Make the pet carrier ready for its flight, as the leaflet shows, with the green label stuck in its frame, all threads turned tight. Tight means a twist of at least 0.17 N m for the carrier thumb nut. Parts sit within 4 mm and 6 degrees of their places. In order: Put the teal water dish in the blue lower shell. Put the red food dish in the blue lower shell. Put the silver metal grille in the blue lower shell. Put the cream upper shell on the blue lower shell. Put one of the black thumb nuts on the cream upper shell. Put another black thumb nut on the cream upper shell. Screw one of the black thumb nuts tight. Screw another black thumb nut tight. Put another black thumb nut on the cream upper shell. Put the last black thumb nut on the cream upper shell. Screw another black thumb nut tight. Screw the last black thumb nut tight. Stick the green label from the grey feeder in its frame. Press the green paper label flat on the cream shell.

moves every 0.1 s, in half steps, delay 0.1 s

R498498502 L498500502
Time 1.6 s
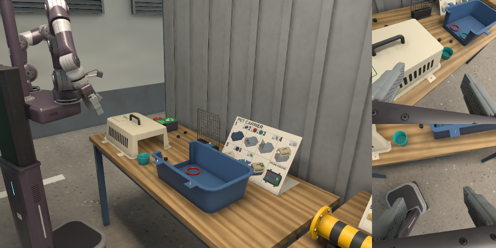C519 R397591547530594519562497421094e357486577 L362611668580557482482495402094e301512668

R504504515500498498500
R516514534502494498500
R525530556504490497500
R531546570507486495500
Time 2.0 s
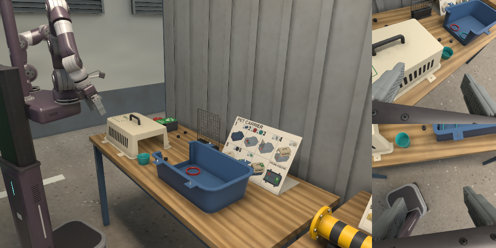C519 R400594554530593522565497424094e359487576 L361611668580557482481495402094e301512668

R533558577509482493500
R533562577511480491500 L500498500
R531564574509480491500
R531564574509480491500
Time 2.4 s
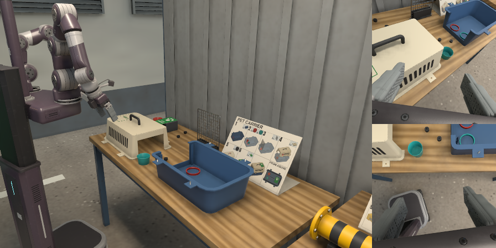C519 R408608570531589533575498434094e370493570 L362611668580557482482495402094e301512668

R529566576511480491500
R529566574511478489500
R528568570509478491500
R528570570509478491500
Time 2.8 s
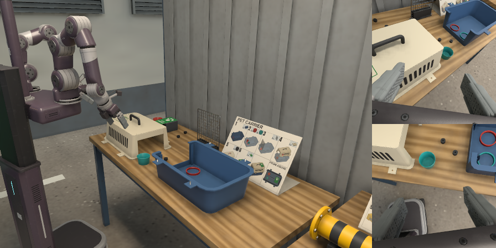C519 R415623586530585544585498447094e385507568 L362611668580557482482495402094e301512668

R528572570511478493500
R526572566511478493500
R524574564511478495500
R525574562511478495500
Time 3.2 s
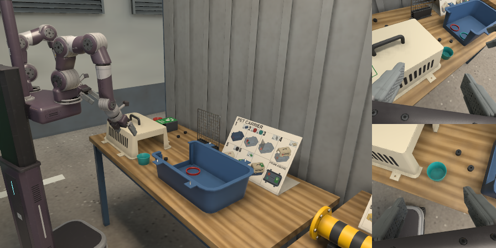C519 R422639600524580555592498462094e399525572 L362611668580557482482495402094e301512668

R525576560511480495500
R523580557510480497500
R523582555510480497500
R526582552510480497500
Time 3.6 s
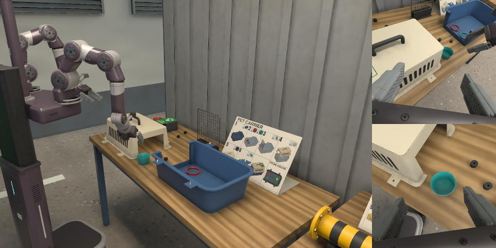C519 R427657613516575565597500477094e411546577 L362611668580557482482495402094e301512668

R526578548510484497500
R525572543508486499500
R520558535506490499500
R513544524504492497500
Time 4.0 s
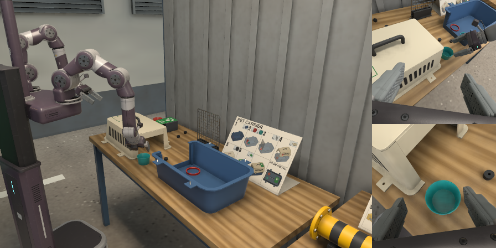C519 R433673623508570571599501488094e417564583 L362611668580557482482495402094e301512668

R506524513
R501508506
hold
hold
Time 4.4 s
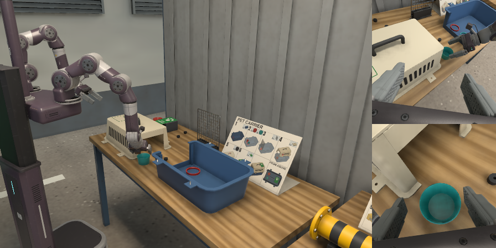C519 R434676625507570571600500490094e417568584 L362611668580557482481495402094e301512668

hold
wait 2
R496496498
hold
hold
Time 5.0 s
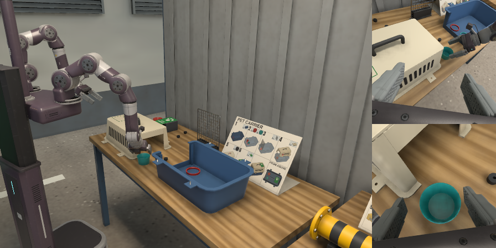C519 R434676624508570571599500490094e417568584 L362611668580557482481495402094e301512668

R500500502
R505508507
R511520511
R508526513
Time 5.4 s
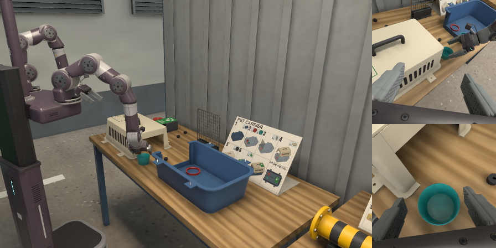C519 R435678626507570571600500490094e417571585 L362611668580557482481495402094e301512668

R506528515
R502528512
R501524510
R499518508
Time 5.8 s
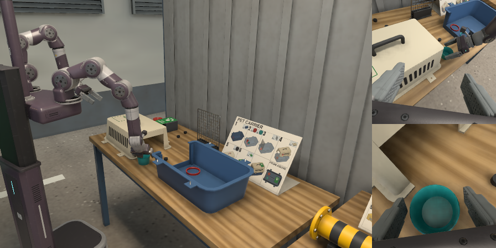C519 R436685629507569572600500490094e417577588 L362611668580557482481495402094e301512668

R499514506500500500474
R498508504
R498502502
hold
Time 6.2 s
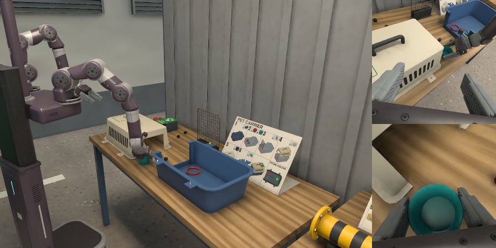C519 R436687630507569572600500490077e417579588 L362611668580557482481495402094e301512668

hold
R496488501
R496470501
R498452500
R498442500
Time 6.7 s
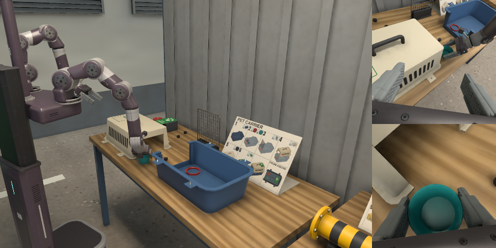C519 R436683630507570571599500490077e418574589 L362611668580557482481495402094e301512668

R498432500
R498424500
R500412500
R498402500
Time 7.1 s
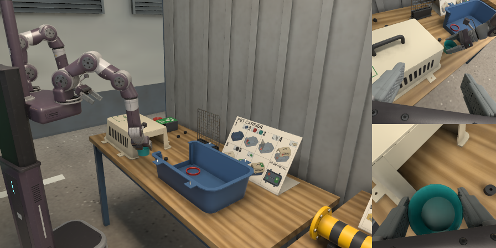C519 R436668630508570571599500490077e417558589 L362611668580557482481495402094e301512668

R498398500
R498402502
R498420502
R498446500
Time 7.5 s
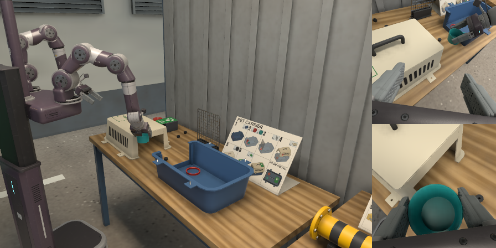C519 R436647630508570571599500490077e413539589 L362611668580557482481495402094e301512668

R500472500
hold
hold
hold
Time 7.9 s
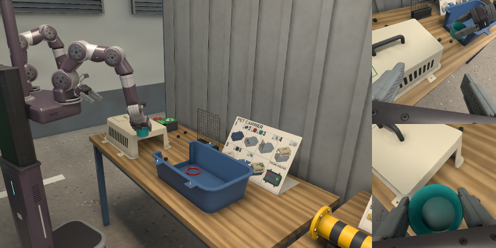C519 R436642630507570572600500490077e412536589 L362611668580557482481495402094e301512668

R498496500
B505498497
B515495492
B526490486
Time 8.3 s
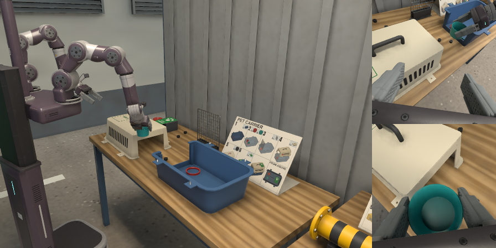C519 R438641629508569572599500489077e414536589 L364611668580557481480495402094e304512669

B536486480
B544483475
B551481471
R500500500 B556479469
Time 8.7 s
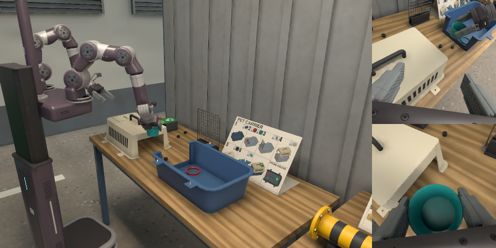C519 R457642631513570571598500482077e429536592 L386611675578557475473495404094e325512680

B559477467
B562476465
B561476465
B559476467
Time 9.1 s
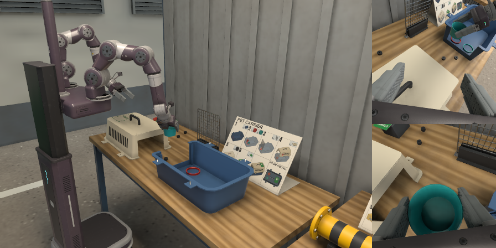C519 R483642630520570569596500472077e452536594 L417611681575557467464495407094e357512692

B555478469
B551481472
B543484476
B534487481
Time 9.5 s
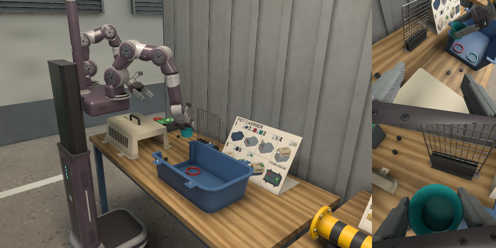C519 R505642627526570567593500464077e470536593 L443611683572557461456494411094e384512699

B525491486
B514495492
hold
hold
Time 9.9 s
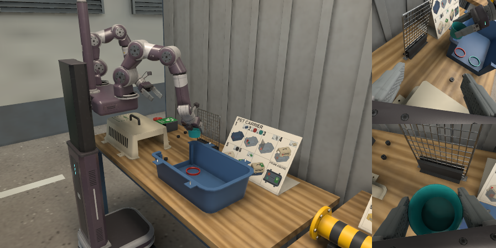C519 R512642625527570566592500461077e476536593 L452611684571557459453494412094e393512701

hold
hold
hold
hold
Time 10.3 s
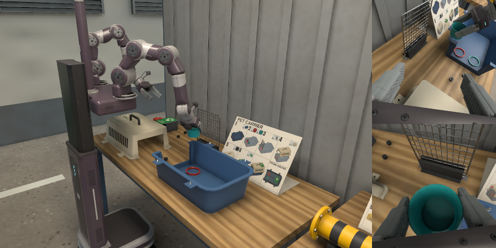C519 R511642625528569566592500461077e476536593 L451611683571557459453495412094e393512701

hold
hold
hold
L493502527500496504500
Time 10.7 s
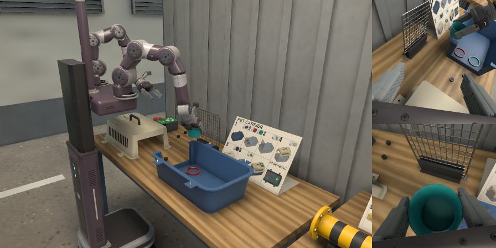C519 R511642625528570566592500461077e476536593 L451611683571557459453495412094e393512701

L491510557499492508500
L488522583498486514500
L486534597500482518500
L485540603500478518500
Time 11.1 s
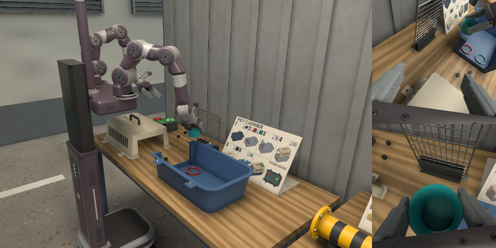C519 R511642625528569566592500461077e476536593 L449616700569563465462490408094e393513710

L483544605500476518500
L483546603502474518500
L483546603504472519500
L483548603504470519500
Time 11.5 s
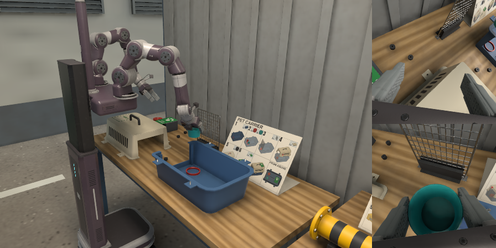C519 R511642625528570566592500461077e476536593 L445626722565572477482486403094e394518722

L483548605504468517500
L483550603504466515500
L485550603506466513500
L485554603507466511500
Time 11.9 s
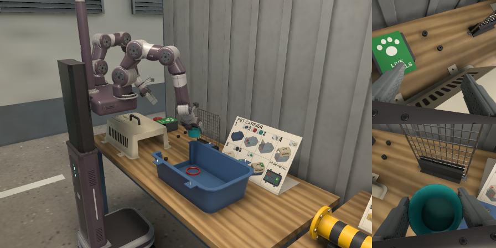C519 R511642625528570566592500461077e476536593 L442637744560579493506487401094e394526732

L485556601507464509500
L486556599509464507500
L488558595509464505500
L492562594510466503500
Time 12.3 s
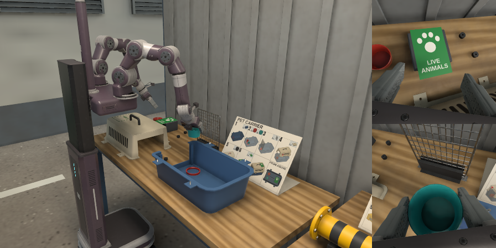C519 R511642625528570566592500461077e476536593 L440650765555582512532492406094e394538739

L492564594510468501500
L492566594510468501500
L495566590510470499500
L498560580510474497500
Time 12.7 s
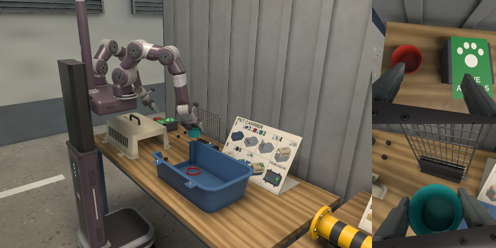C519 R511642625528570566592500461077e476536593 L439665785551582528552497415094e394555744

L499556572508476497500
L499544552506482497500
L500532534506488497500
L502516516
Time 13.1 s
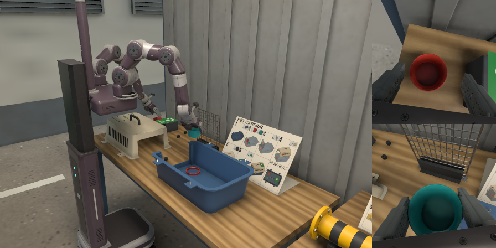C519 R511642625528570566592500461077e476536593 L439675797548579538563499422094e394569746

hold
hold
L498496500
L500500502
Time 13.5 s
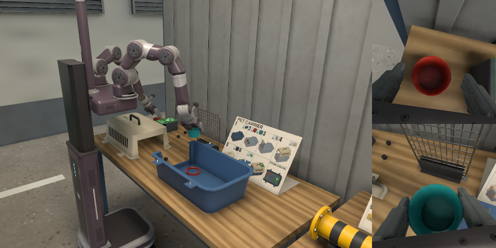C519 R511642625528570566592500461077e476536593 L439676798548579539563500422094e394570746

L503512506
L509524511
L511532511
L509532509
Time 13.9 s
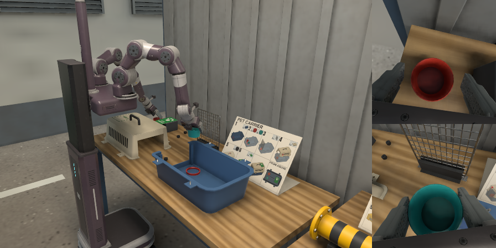C519 R511642625528570566592500461077e476536593 L441681800548579539563500422094e395576747

L507530507
L507526507
L505522505
L502516502500500500474
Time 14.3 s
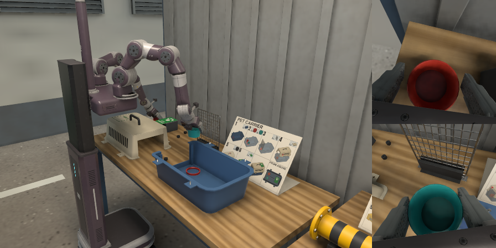C519 R511642625528570566592500461077e476536593 L443687802548579539563500422094e396583747

L500508502
L498504500
hold
hold
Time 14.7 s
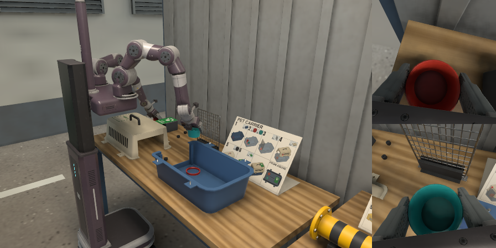C519 R511642625528570566592500461077e476536593 L443688802548579539563500422078e396584748

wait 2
L498486500
L498468500
L500450500
L498440498
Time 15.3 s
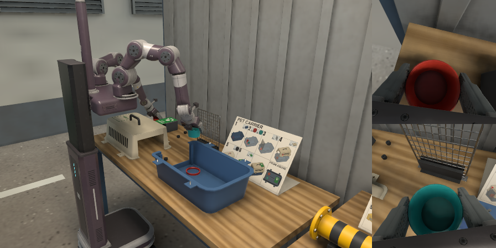C519 R511642625528570566592500461077e476536593 L443684802548579539563500423078e396578748

L498428498
L498418500
L500406500
L498404500
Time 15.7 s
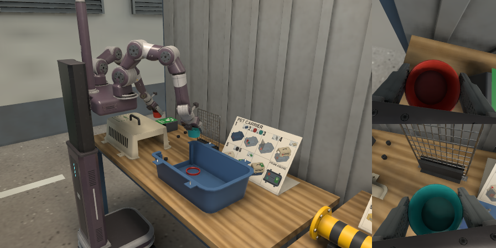C519 R511642625528570566592500461077e476536593 L443668802548579539563500423078e396561747

L498418500
L498442500
L500470500
L500490500
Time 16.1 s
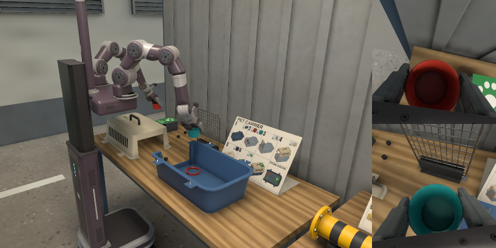C519 R511642625528570566592500461077e476536593 L443652802548579539563500422078e395549746

hold
hold
hold
hold
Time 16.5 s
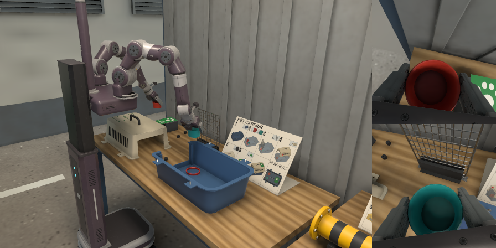C519 R511642625528570566592500461077e476536593 L443652802548579539563500422078e395549746

L496496498
hold
L496496500
hold
hold
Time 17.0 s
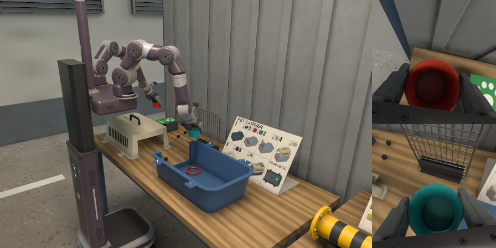C519 R511642625528570566592500461077e476536593 L443652802548579539563500422078e395549746

hold
B500498500
B498491500
B497482500
B495472500
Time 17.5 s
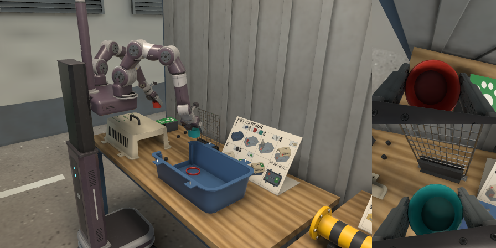C519 R512642624528570566592500461077e477536589 L443652800548579538563499422078e397549743

B493463500
B492455500
B491448499
B489443499
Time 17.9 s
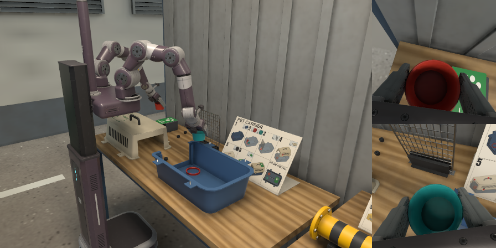C519 R520642607528570566592500461077e486536572 L452652784548579539563500422078e405549726

B488438500
B488434500
B488432499
B488433499
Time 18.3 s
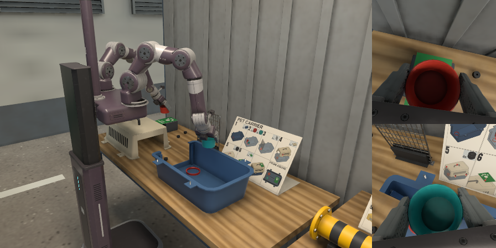C519 R532642582528570566592500461077e499536547 L464652759548579539563500422078e418549700

B488434499
B488437500
B489441500
B490446500
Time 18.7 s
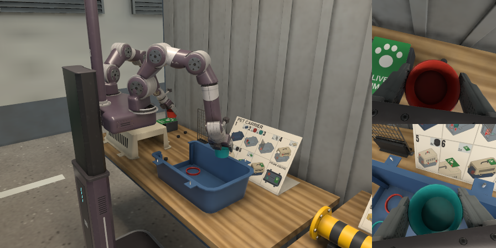C519 R546642556528569566592500461077e511536521 L478652733548579539563500422078e431549675

B492453499
B493460499
B494468500
B496478500
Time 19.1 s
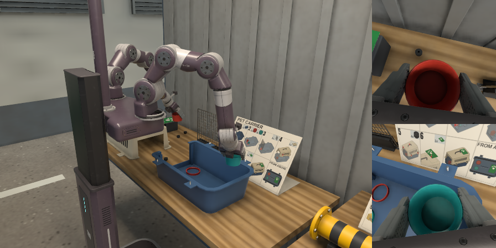C519 R555642538528569566592500461077e519536505 L487652715548579539563500422078e439549659

B498487500
hold
hold
hold
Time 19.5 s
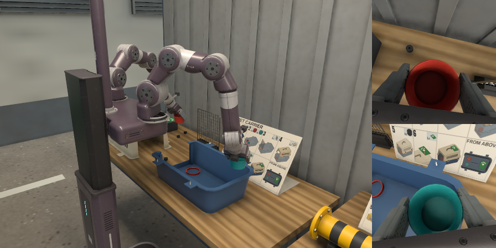C519 R557642534528569566592500461077e521536502 L489652711548579539563500422078e441549656

hold
hold
hold
hold
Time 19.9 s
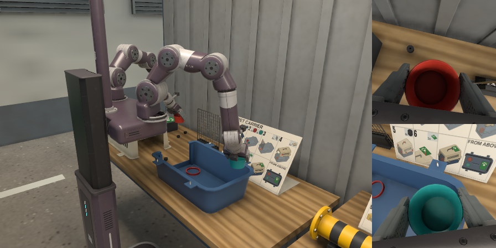C519 R556642534528570566592500461077e521536502 L489652711548579539563500422078e441549656

hold
hold
R476494515500494500500
R452490530498486502500
